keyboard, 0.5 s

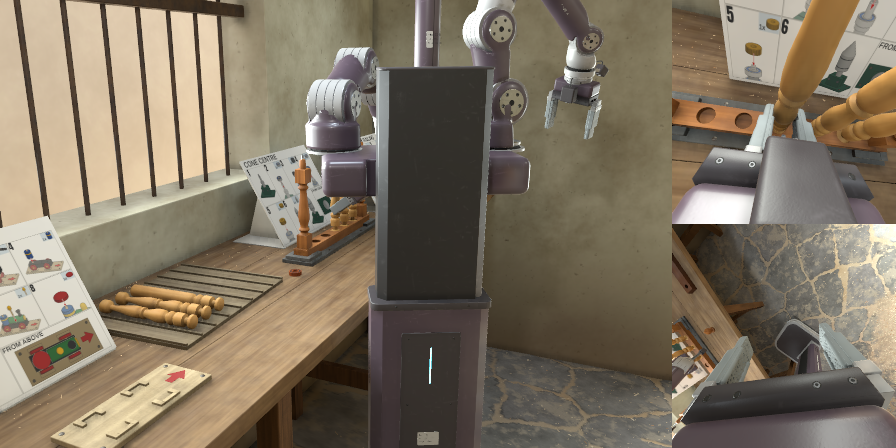R 584 166 1532, 0 96 27, 70 19 -69, 94. L 1 446 1861, -72 60 35, 44 0 90, 29. Base. Camera 1378, 0 26 97, 100 1 0

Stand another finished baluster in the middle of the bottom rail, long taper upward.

R> s1 L> f3 x29
